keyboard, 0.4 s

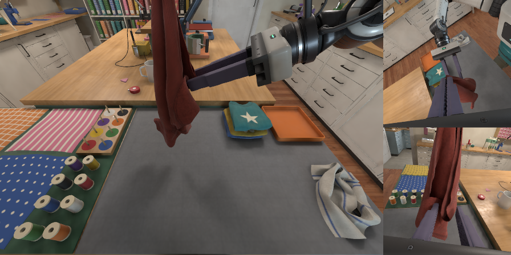R 12 152 300, -86 45 23, 26 0 97, 40. L -56 -51 298, 64 77 0, -32 27 -91, 2. Base. Head 0 46. Camera 1257, 0 72 70, 100 0 0

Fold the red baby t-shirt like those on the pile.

R> a2 f2 w1 L> x2
